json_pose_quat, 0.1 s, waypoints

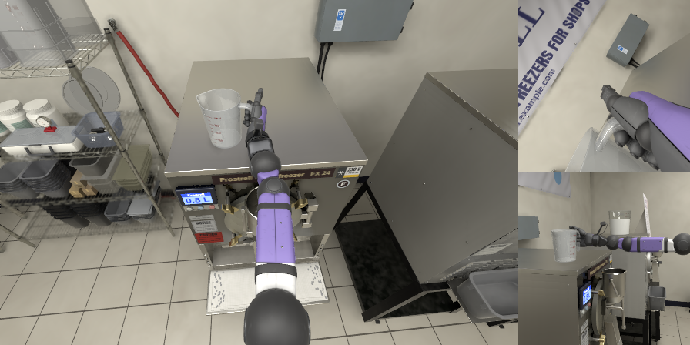R 881 4 1518, 69 70 18, 71 -70 -6, 0, tips 54 100 78, 21 30 62, 5 27 57, -11 24 49, -29 42 73. Base. Head -5 48. Camera 278 -7 1875, 67 -6 -74, -9 -100 0
{"arm": {"position": [0.881, 0.004, 1.518], "rotation": [0.315, -0.597, -0.228, -0.702], "gripper": 0.000, "thumb": [0.054, 0.100, 0.078], "index": [0.021, 0.030, 0.062], "middle": [0.005, 0.027, 0.057], "ring": [-0.011, 0.024, 0.049], "little": [-0.029, 0.042, 0.073]}, "base": [0.000, 0.000, 0.000], "head": [-0.087, 0.837]}

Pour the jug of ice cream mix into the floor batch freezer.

{"arm": {"position": [0.881, 0.002, 1.518], "rotation": [0.316, -0.597, -0.227, -0.702], "gripper": 0.001, "thumb": [0.055, 0.100, 0.078], "index": [0.022, 0.030, 0.058], "middle": [0.005, 0.028, 0.053], "ring": [-0.012, 0.025, 0.046], "little": [-0.029, 0.043, 0.072]}, "head": [-0.090, 0.850]}
